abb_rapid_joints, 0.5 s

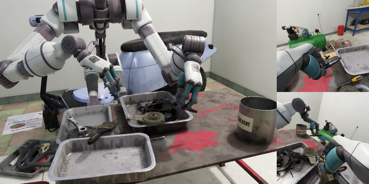R joints 73 45 -45 128 44 -64 44, 658 -35 768, 5 35 -94, 90 39 19, 25, tips 22 33 153, 29 82 155, 6 74 154. L joints 67 20 -8 99 37 -83 23, 849 195 736, 0 -39 -92, -100 0 0, 10, tips 21 -42 153, 29 -72 155, 5 -73 154. Torso joints 267. Camera 1605 -156 1096, -91 22 -35, 26 97 -5
T_ROB_R: MoveAbsJ [72.9,44.7,-44.6,127.8,43.7,-64.2,44.2], vmax, fine, tool0;
T_ROB_R: g_MoveTo 24.7;
T_ROB_R: Set_thumb [21.9,32.6,152.7];
T_ROB_R: Set_index [29.5,81.6,154.5];
T_ROB_R: Set_middle [6.1,73.8,154.2];
T_ROB_L: MoveAbsJ [67.1,20.2,-8.2,98.8,36.7,-83.4,23.3], vmax, fine, tool0;
T_ROB_L: g_MoveTo 10.3;
T_ROB_L: Set_thumb [21.1,-41.8,152.7];
T_ROB_L: Set_index [29.3,-72.1,154.7];
T_ROB_L: Set_middle [5.2,-72.9,154.2];
Set_torso [267.4];

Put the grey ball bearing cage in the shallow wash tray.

T_ROB_R: MoveAbsJ [68.4,52.4,-47.5,138.5,34.9,-77.4,51.5], vmax, fine, tool0;
T_ROB_R: g_MoveTo 9.9;
T_ROB_R: Set_thumb [24.1,50.7,147.9];
T_ROB_R: Set_index [29.1,67.8,150.5];
T_ROB_R: Set_middle [6.5,70.4,152.8];
T_ROB_L: MoveAbsJ [71.2,20.9,-15.3,93.9,27.6,-83.1,21.2], vmax, fine, tool0;
T_ROB_L: g_MoveTo 0.0;
T_ROB_L: Set_thumb [23.7,-59.9,146.7];
T_ROB_L: Set_index [29.0,-59.7,150.4];
T_ROB_L: Set_middle [5.7,-67.4,151.8];
Set_torso [268.2];
